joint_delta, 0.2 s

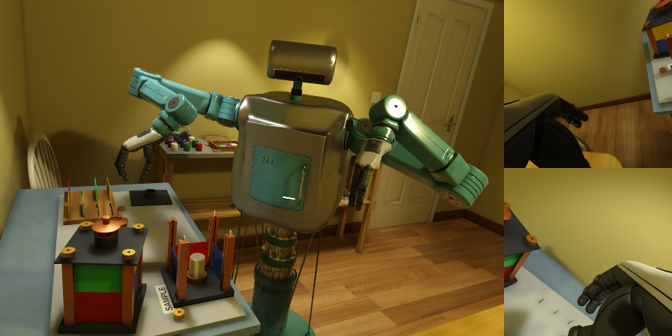R joints 121 52 -110 123 62 -98 112, 494 -295 1039, 6 -6 -100, 70 -71 9, 28, tips 15 26 125, 24 68 126, 7 68 125. L joints 61 66 -18 143 76 -108 58, 379 285 1100, 0 0 -100, -100 0 0, 96, tips 15 12 123, 21 -106 124, 4 -106 125. Torso joints 289. Base. Camera 1226 361 1384, -88 -37 -29, -42 90 11

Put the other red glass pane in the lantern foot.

R517633474547451533420500t500500500i501500500m500500500 L502499499501500498501500 B500500500
